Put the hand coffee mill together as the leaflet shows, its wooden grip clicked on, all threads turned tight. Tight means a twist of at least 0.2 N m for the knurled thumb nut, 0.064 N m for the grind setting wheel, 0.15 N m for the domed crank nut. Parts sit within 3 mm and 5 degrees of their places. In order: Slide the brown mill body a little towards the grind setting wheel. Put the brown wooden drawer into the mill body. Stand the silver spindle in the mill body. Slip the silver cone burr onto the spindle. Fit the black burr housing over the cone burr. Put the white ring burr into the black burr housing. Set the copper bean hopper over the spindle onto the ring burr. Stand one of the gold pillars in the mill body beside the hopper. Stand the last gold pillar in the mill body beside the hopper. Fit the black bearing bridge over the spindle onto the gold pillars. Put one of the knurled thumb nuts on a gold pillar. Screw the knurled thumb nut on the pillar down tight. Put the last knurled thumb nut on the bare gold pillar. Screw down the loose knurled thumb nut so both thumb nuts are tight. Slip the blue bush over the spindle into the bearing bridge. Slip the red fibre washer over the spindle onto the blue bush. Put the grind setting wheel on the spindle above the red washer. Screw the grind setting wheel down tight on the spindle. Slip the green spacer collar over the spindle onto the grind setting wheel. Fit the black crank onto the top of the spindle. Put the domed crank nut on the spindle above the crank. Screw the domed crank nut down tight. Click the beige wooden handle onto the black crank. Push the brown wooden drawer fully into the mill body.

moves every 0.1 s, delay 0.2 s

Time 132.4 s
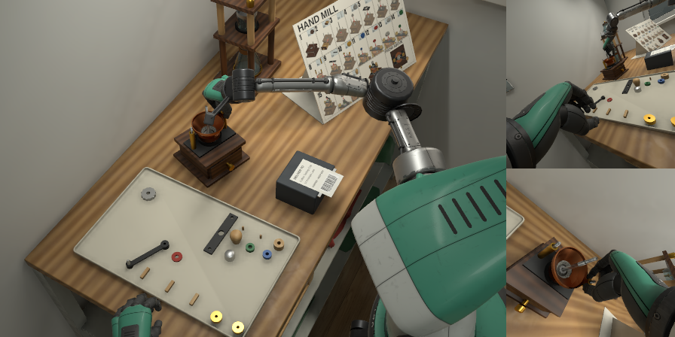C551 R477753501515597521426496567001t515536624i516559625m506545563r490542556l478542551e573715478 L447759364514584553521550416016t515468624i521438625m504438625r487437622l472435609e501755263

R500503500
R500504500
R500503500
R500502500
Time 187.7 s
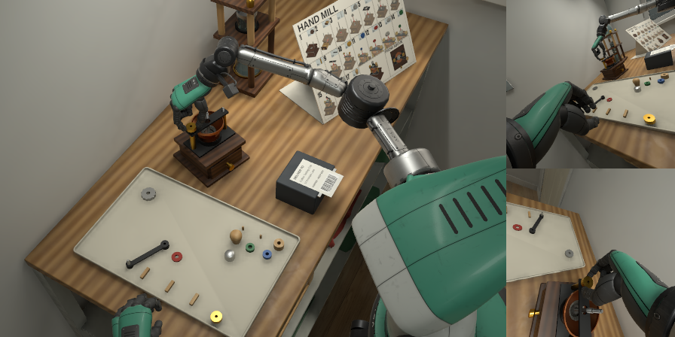C551 R458746484499600500405499470011t516528624i516564625m506544563r490542556l478541551e558716474 L447759364514584553521550416016t515468624i521438625m504438625r487437622l472435609e501755263

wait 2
Rt501506498i501494498m500499502r500499501l500499501
Rt500496500i500504500m500499503r500499503l500499502
Rt498495500i501505500m500499503l501499503
Rt493497500i507503500m500500503r500500503
Rt487502500i512498500l501500502
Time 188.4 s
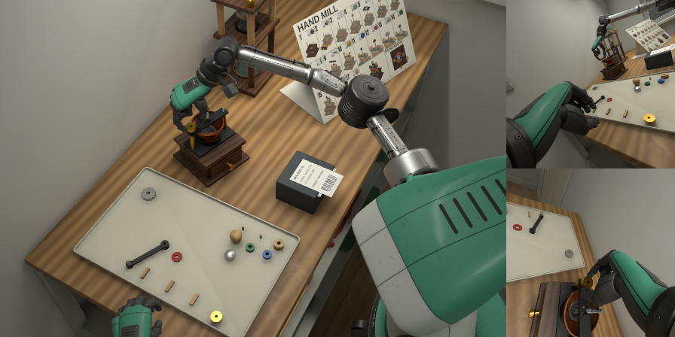C551 R458746484499600500405499470015t515525624i516567625m506543566r490541559l478540553e558717474 L447759364514584553521550416016t515468624i521438625m504438625r487437622l472435609e501755263

Rt485507500i514494500m500500502r500500502
Rt490508500i509492500
Rt499509500i502491499m500500501l500500501
Rt507511499i495489497m500500501r500499501
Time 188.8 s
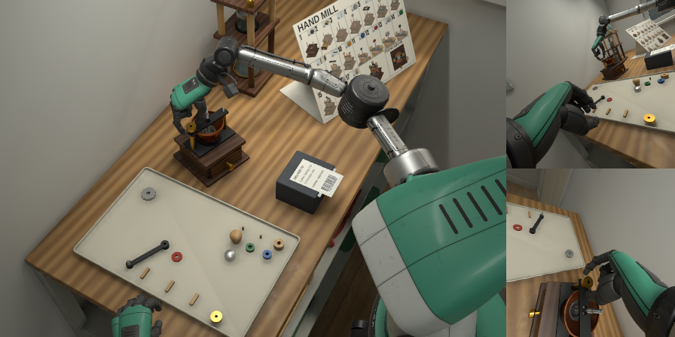C551 R458746484499600500405499470009t500529624i531563625m506543568r490541561l479540555e558717474 L447759364514584553521550416016t515468624i521438625m504438625r487437622l472435609e501755263

Rt510512499i493488497
Rt510507500i494491498m500500501
R500499500t511507499i495492497r500500501
Ri494492496m500500501l500499501
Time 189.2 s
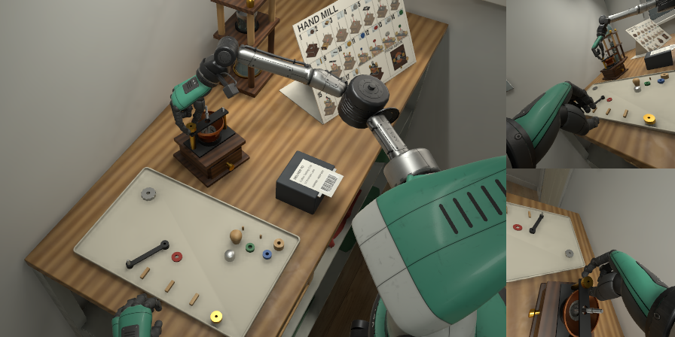C551 R458746484499600500405499470001t502534625i528557625m506543569r491540562l478540555e558717474 L447759364514584553521550416016t515468624i521438625m504438625r487437622l472435609e501755263

Rt511508498i494492496
Rt511509497i493491496
Rt512510496i494491496
Rt512511496i494490496
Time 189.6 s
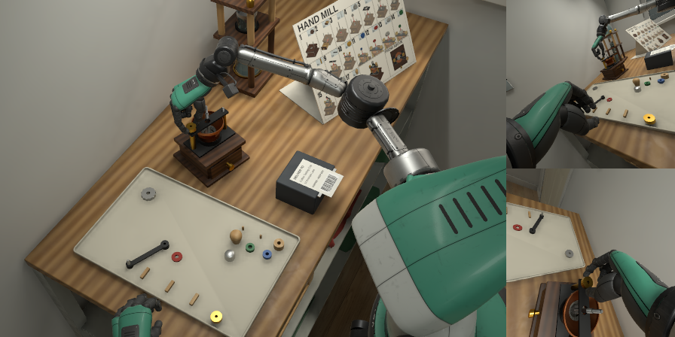C551 R458746484499600500405499470007t508530625i522561626m506543570r491540563l478539556e558716474 L447759364514584553521550416016t515468624i521438625m504438625r487437622l472435609e501755263

Rt511513496i496489496
hold
Rt503499500i498502500
Rt502496500i499505500
